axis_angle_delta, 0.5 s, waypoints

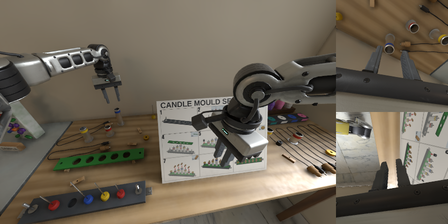R 347 -55 960, 0 0 -100, 82 58 0, 18. L 529 441 960, 0 0 -100, -70 72 0, 38. Base. Camera 124 27 1246, 78 25 -58, 30 -95 0

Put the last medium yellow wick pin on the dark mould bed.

right position: 0.0 0.1 0.0; rotation: -0.29 -0.95 0.13 0.4
left position: 0.0 0.0 0.0; rotation: 0.48 -0.77 0.42 0.3
base: 0.0 0.0 -13.1
